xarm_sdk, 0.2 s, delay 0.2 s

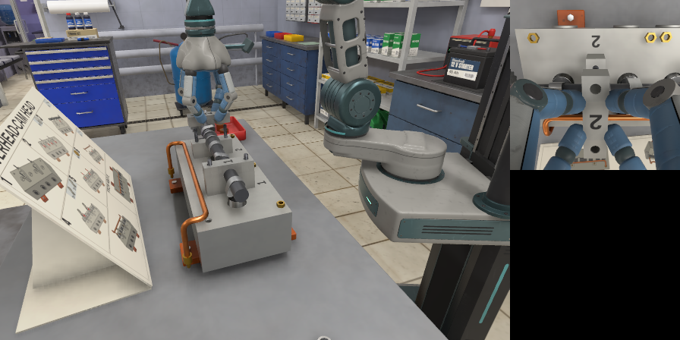R 546 67 200, 0 0 -100, 39 92 0, 31, tips 0 -24 156, 26 0 157, 0 26 156, -25 0 156. Base. Camera 386 738 413, 8 -88 -47, -100 -8 -3
arm.set_servo_cartesian([545.7, 67.0, 200.1, -179.9, 0.0, 157.0])
arm.set_gripper_position(164)
arm.move_thumb(0.0, -24.4, 156.0)
arm.move_index(25.7, 0.0, 156.6)
arm.move_middle(0.0, 25.5, 156.1)
arm.move_ring(-24.8, 0.0, 155.6)
base.move(0.0, 0.0, 0.0)

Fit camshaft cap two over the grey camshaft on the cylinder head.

arm.set_servo_cartesian([544.4, 68.0, 198.4, -180.0, -0.1, 157.1])
arm.set_gripper_position(87)
arm.move_thumb(0.0, 6.6, 137.9)
arm.move_index(-20.3, -1.0, 121.6)
arm.move_middle(2.0, -19.0, 122.7)
arm.move_ring(18.2, -1.0, 123.7)
